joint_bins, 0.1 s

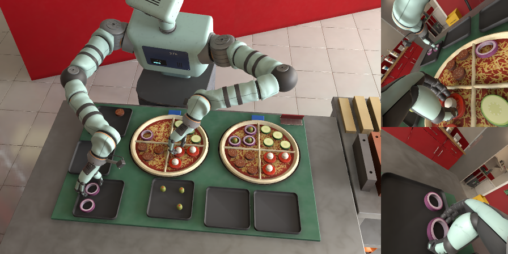R joints 108 33 -86 61 92 -98 122, 724 -108 30, 0 0 -100, 80 -60 0, 45, tips 13 11 105, 18 68 106, 4 68 105. L joints 107 80 -88 130 83 -56 64, 501 137 49, 0 0 -100, -80 60 0, 24, tips 13 -20 105, 18 -57 105, 3 -58 106. Torso joints 114. Base. Camera 1321 387 1140, -64 -16 -75, -23 97 -1

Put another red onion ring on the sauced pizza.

130 129 129 130 131 125 129 133 128 125 128 128 128 128 128 126 128 131 129 129 127 134 126 125 83 128 128 128 128 128 128 128 128 128 128 128 128 128
